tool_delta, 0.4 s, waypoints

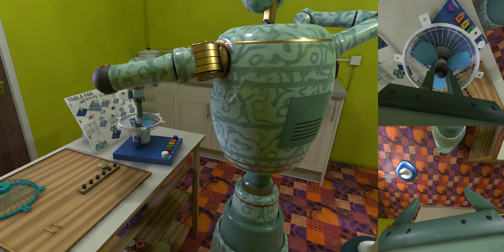R 529 172 1195, -1 100 0, -99 -1 13, 110. L -230 374 1055, 0 100 0, 30 0 -95, 27. Base. Camera 573, 0 38 92, 100 0 0

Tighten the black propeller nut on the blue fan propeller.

L500501500500500543473 B500500500
